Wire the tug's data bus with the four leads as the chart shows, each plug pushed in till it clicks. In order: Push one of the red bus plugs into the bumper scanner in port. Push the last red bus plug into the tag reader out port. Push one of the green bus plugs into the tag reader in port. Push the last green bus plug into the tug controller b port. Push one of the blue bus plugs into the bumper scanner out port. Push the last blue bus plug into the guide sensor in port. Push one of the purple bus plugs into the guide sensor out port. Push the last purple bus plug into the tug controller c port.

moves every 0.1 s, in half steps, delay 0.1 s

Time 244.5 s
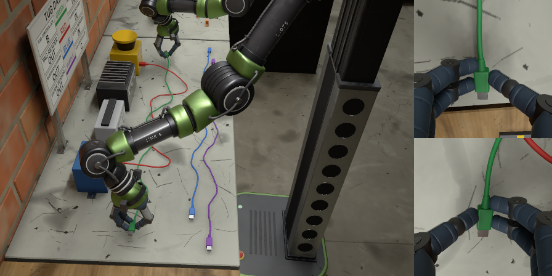C541 R468714625493600499412494452009t500488643i512514645m488514645e539644593 L460716413499600502595502470009t500513643i512487645m488486645e520637452

R528462397498444506500t500518491m500482493 L497484564502560504500t500486494i500512495m500514495
R516478387498442502500i500485494 L495492566502564504500t500490495i500510496m500511495
R507488384498442500500m500482492 L495496568502566504500t500490496
R499494382498442498500t500516493i500487495m500484493 L495498568502568504500
R495498382498442498500t500512496i500491497m500487495 L497498568502568504500
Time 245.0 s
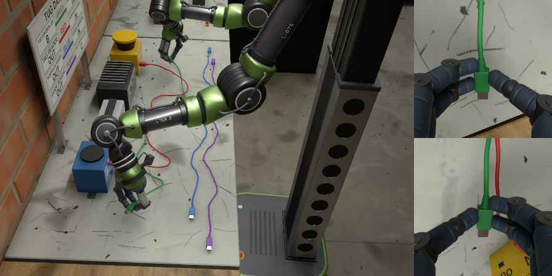C541 R472708601492600496441492420008t500488643i512514645m488514646e552649584 L458715428498600504571505429009t500513643i512487645m488487645e529644462

R487504384498442498500 L497498568502568504500
R479510387498444498500t500512495 L495500568504566504500
R468518391498446498500i500490496 L493502566504566504500
R454524398498446498500 L491504566504564504500
R438532412498448498500 L489506565502562504500
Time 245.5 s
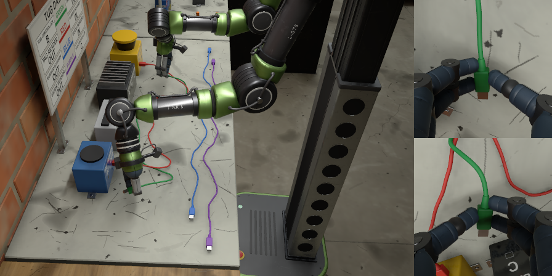C541 R466711577497600493479492403009t500488644i512514645m488514646e549648578 L457715442498600508527508404009t500513643i512487645m488487645e538647468

R429534427498452498500t500514493i500488495m500485493 L480510563502556504500
R430532451498458498500t500517492i500486495m500483493 L470514551502550504500
R439526470498464500500t500519490i500485493m500481491 L460516540502542502500
R455516486500472500500 L463512523502532502500
R472510495500480500500 L472506511502522502500
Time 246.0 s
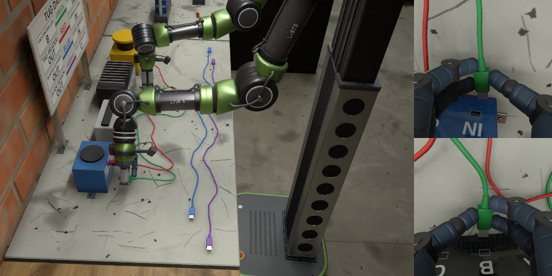C541 R452718566502600492510492401008t500488643i512513645m488514646e535642573 L450718453500600509491509401009t500513643i512487645m488487645e537647471

R486502499500488500500t500516492i500487494m500483492 L488502502502512502500
R496500502t500511495i500491496m500487494 L496500500500506502500
hold
R502498502500500502500
Rm500487495
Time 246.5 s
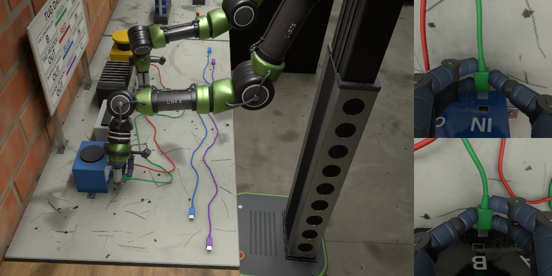C541 R450719565502600492515492402009t500488643i512514645m488514646e533641572 L448719453500600510485510402009t500513643i512487645m488487645e536647471

hold
hold
R494496504496502502500 L494496502498500500500
R486494509 L486494503496502500500
R482494509496502502500 L482494503
R484496505 L484496503
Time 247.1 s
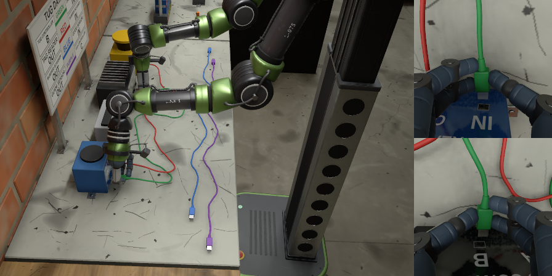C541 R449718566501600491515491402009t500488643i512514645m488514646e533641573 L447718453500600509485509402009t500513643i512487645m488487645e535647471

R488498500 L486496501498500500500
R488498500 L488496500
R490498500 L490498500
R490498500500502502500 L490498502
R488496500t500513494i500490496m500486494 L486496503500500502500
